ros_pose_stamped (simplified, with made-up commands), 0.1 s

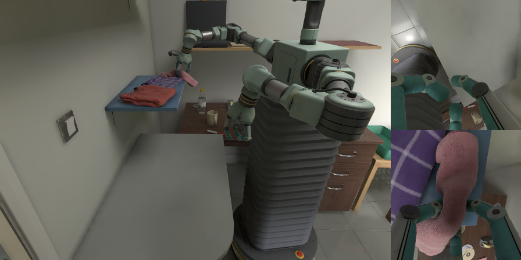R 545 -517 1169, 28 -26 -92, -50 -86 9, 26, tips 0 -24 147, 17 10 147, -17 10 147. L 392 232 1115, 26 -17 -95, 97 4 25, 10, tips 0 0 146, 16 -10 108, -17 -10 108. Base. Camera 593 942 1543, -9 -87 -48, -99 11 -2
right_pose: {position: {x: 0.5448, y: -0.5171, z: 1.1689}, orientation: {x: 0.949, y: -0.245, z: 0.173, w: 0.092}}
right_gripper: {position: 0.0261}
right_thumb: {thumb_x: 0.0000, thumb_y: -0.0238, thumb_z: 0.1471}
right_index: {index_x: 0.0166, index_y: 0.0102, index_z: 0.1469}
right_middle: {middle_x: -0.0169, middle_y: 0.0103, middle_z: 0.1466}
left_pose: {position: {x: 0.3918, y: 0.2319, z: 1.1153}, orientation: {x: 0.692, y: 0.705, z: 0.029, w: 0.154}}
left_gripper: {position: 0.0098}
left_thumb: {thumb_x: 0.0000, thumb_y: -0.0002, thumb_z: 0.1465}
left_index: {index_x: 0.0162, index_y: -0.0096, index_z: 0.1082}
left_middle: {middle_x: -0.0169, middle_y: -0.0099, middle_z: 0.1082}
base: {forward: 0.0000, left: 0.0000, turn_left: 0.000}

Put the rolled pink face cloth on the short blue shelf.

right_pose: {position: {x: 0.5573, y: -0.5207, z: 1.1687}, orientation: {x: 0.950, y: -0.243, z: 0.173, w: 0.092}}
right_gripper: {position: 0.0247}
right_thumb: {thumb_x: 0.0000, thumb_y: -0.0224, thumb_z: 0.1467}
right_index: {index_x: 0.0163, index_y: 0.0092, index_z: 0.1467}
right_middle: {middle_x: -0.0168, middle_y: 0.0098, middle_z: 0.1465}
left_pose: {position: {x: 0.3918, y: 0.2320, z: 1.1153}, orientation: {x: 0.692, y: 0.705, z: 0.029, w: 0.154}}
left_thumb: {thumb_x: 0.0000, thumb_y: 0.0004, thumb_z: 0.1473}
left_index: {index_x: 0.0161, index_y: -0.0096, index_z: 0.1078}
left_middle: {middle_x: -0.0162, middle_y: -0.0096, middle_z: 0.1089}
base: {forward: 0.0000, left: -0.0002, turn_left: 0.000}
